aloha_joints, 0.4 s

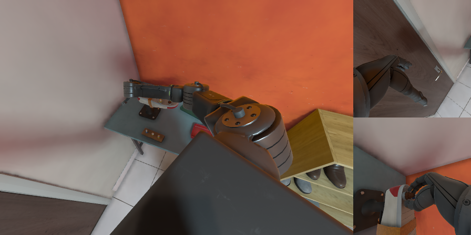R joints 49 37 -58 71 8 -68 48, 645 -358 959, 1 -43 -90, 96 -26 14, 23, tips 12 21 105, 20 57 105, 6 57 105, -8 34 56, -18 33 50. L joints 16 147 -3 75 150 -81 -10, 367 435 1552, 0 0 -100, -100 0 0, 81, tips 13 10 103, 18 -89 104, 3 -89 105, -11 -90 102, -24 -88 86. Torso joints 862. Base. Head -50 54. Camera 100 -55 1523, 38 -45 -81, -76 -65 0
[0.282, 2.561, -0.044, 1.306, 2.614, -1.409, -0.183, 1.00, 0.013, 0.010, 0.103, 0.018, -0.089, 0.104, 0.003, -0.089, 0.105, -0.011, -0.090, 0.102, -0.024, -0.088, 0.086, 0.848, 0.641, -1.018, 1.232, 0.145, -1.185, 0.845, 0.29, 0.012, 0.021, 0.105, 0.020, 0.057, 0.105, 0.006, 0.057, 0.105, -0.008, 0.034, 0.056, -0.018, 0.033, 0.050, 0.862, 0.000, 0.000, 0.000, -0.864, 0.946]

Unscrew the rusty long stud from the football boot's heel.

[0.283, 2.560, -0.045, 1.307, 2.614, -1.409, -0.183, 1.00, 0.013, 0.010, 0.103, 0.018, -0.089, 0.104, 0.003, -0.089, 0.105, -0.011, -0.090, 0.102, -0.024, -0.088, 0.086, 0.875, 0.423, -1.008, 0.985, -0.154, -1.416, 1.063, 0.29, 0.012, 0.021, 0.104, 0.020, 0.057, 0.105, 0.006, 0.057, 0.105, -0.008, 0.034, 0.056, -0.018, 0.033, 0.050, 0.863, 0.000, 0.000, 0.000, -0.864, 0.946]
